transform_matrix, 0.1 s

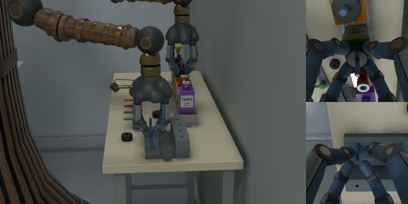R 501 -396 83, 0 0 -100, 71 70 0, 18, tips 0 -17 179, 20 0 179, 0 20 179, -20 0 179. L 637 43 154, 0 0 -100, 81 58 0, 34, tips 0 27 179, 26 -3 179, -4 -27 178, -27 4 179. Base. Camera 458 -1734 656, 3 94 -34, 100 -4 -1
right matrix: -0.704 0.710 0.000 0.501 0.710 0.704 0.002 -0.396 0.001 0.001 -1.000 0.083; gripper: 0.018; thumb: 0.000 -0.017 0.179; index: 0.020 0.000 0.179; middle: 0.000 0.020 0.179; ring: -0.020 0.000 0.179
left matrix: -0.582 0.813 0.000 0.637 0.813 0.582 -0.001 0.043 0.000 -0.001 -1.000 0.154; gripper: 0.034; thumb: 0.000 0.027 0.179; index: 0.026 -0.003 0.179; middle: -0.004 -0.027 0.178; ring: -0.027 0.004 0.179
base: 0.000 0.000 0.000

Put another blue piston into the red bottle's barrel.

right gripper: 0.008; thumb: 0.000 -0.011 0.179; index: 0.014 0.000 0.179; middle: 0.000 0.015 0.179; ring: -0.015 0.000 0.179
left matrix: -0.574 0.819 0.000 0.638 0.819 0.574 -0.001 0.042 -0.001 -0.001 -1.000 0.156; gripper: 0.038; thumb: 0.000 0.031 0.178; index: 0.030 -0.001 0.178; middle: -0.002 -0.031 0.178; ring: -0.031 0.002 0.178
